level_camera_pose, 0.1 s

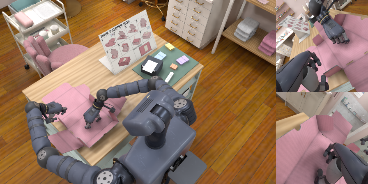R -229 1395 759, -2 100 0, -69 -1 -73, 26, tips 17 18 106, 16 75 107, 6 43 74, -10 40 67, -21 39 60. L -419 1311 761, 0 100 0, -69 0 -73, 18, tips 17 -24 106, 17 -70 108, 6 -44 74, -10 -40 66, -22 -39 60. Base. Camera 2233, 2 81 59, 100 -3 0
R443849440498600500431499427026t500500500i500500500m500500500r500500500l500500500 L395828440500600500431500427018t500500500i500500500m500500500r500500500l500500500 B500500500

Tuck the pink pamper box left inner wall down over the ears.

R444853440500600500432500427025t500501502i499501503r500500501l501499500 L395829441500600499431500427019
